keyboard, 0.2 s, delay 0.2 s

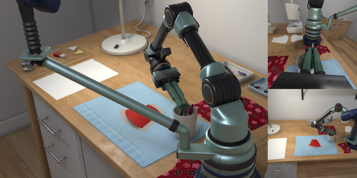R 87 722 1161, 34 32 -88, -93 0 -36, 7. Camera 1578, -4 49 87, 100 8 0

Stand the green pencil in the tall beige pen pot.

> z21
